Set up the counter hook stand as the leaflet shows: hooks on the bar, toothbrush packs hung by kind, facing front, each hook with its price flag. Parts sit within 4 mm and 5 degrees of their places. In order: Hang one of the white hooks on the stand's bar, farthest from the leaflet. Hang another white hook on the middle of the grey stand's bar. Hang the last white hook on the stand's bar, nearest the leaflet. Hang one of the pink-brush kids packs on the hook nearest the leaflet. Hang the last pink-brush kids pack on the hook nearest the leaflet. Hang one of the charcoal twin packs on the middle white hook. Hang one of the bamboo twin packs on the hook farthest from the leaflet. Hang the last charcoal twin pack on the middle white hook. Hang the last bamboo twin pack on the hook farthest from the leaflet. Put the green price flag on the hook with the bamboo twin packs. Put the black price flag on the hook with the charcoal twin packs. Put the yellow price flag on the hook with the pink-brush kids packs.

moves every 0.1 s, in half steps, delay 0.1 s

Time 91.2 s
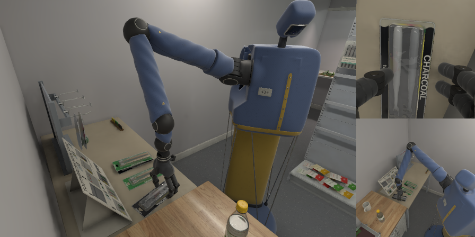C526 R485680428499600501577501436066t500454677i515543678m485543678e457508489

R504464501t500501499
R503482500
R500492500
hold
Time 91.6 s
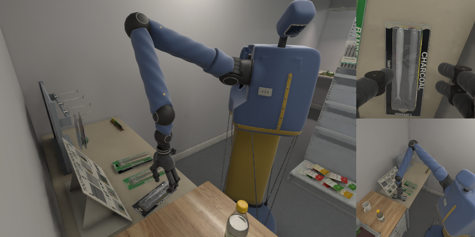C526 R486673428500600501577501436065t500455677i515543678m485543678e457504493

hold
R486496492
R465496481500502500500
R454498473
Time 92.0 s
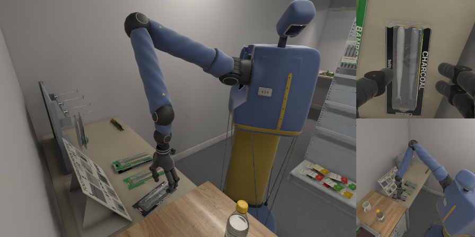C526 R484673428499600501577501436065t500455676i515543678m485543678e457504494

R451498473499502499500
R461496477
R473496485499502501500
R487496493
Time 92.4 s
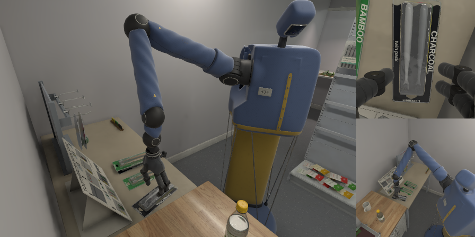C526 R474673422501600501576500435065t500455676i515543678m485543678e456505494

hold
hold
hold
R503512500
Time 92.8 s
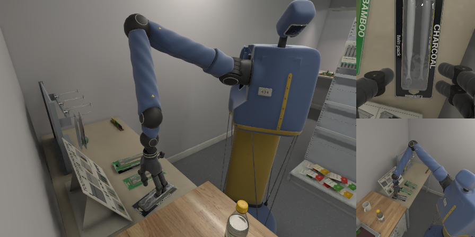C526 R472673421500600500576500435065t500455676i515543678m485543678e456505494

R503528500
R503540500e499528469
R503542500
R503538503
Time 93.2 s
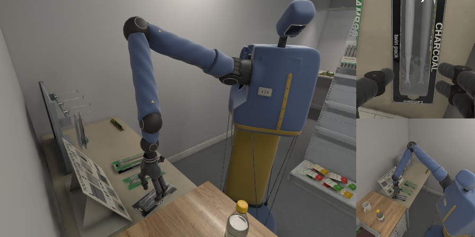C526 R472678421500600500576500434065t500455676i515543678m485543678e456508490

R503530503
R501520501
R503512503
R501504501
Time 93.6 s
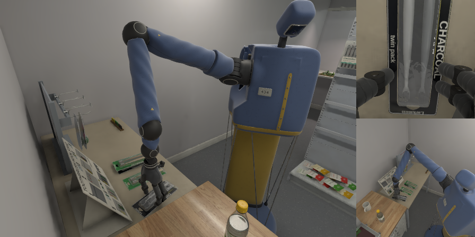C526 R472686421500600501576500435065t500455676i515543678m485543678e456512486

hold
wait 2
Rt500508500i500491500m500491500
Rt500512500i500488500m500488500
Rt500507500i500493500m500494500
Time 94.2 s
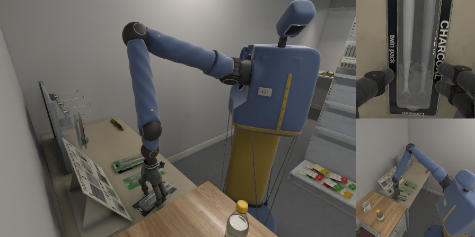C526 R472687421500600500576500435065t500456676i515543678m485543678e456513486

Rt500505499i500497499m500496499
Rt500512496i500492497m500491497
Rt500520494i500486496m500485496
hold
Rt500520495i500484497m500484497
R504496501m500484496
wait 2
R501468501
